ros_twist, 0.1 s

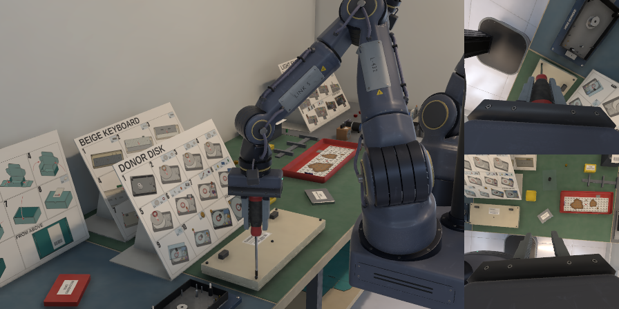R 326 -327 463, 39 5 -92, 15 -99 1, 38. L 354 208 170, 0 -1 -100, 93 37 0, 29. Base. Camera -235 1229 754, 50 -80 -34, -85 -53 -2

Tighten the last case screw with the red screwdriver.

right_twist: {linear: {x: 0.000, y: 0.000, z: 0.000}, angular: {x: 0.00, y: 0.00, z: 0.00}}
right_gripper: {position: 0.038}
left_twist: {linear: {x: -0.003, y: -0.005, z: -0.005}, angular: {x: 0.03, y: 0.00, z: -2.01}}
left_gripper: {position: 0.000}
cmd_vel: {linear: {x: 0.000, y: 0.000}, angular: {z: 0.00}}
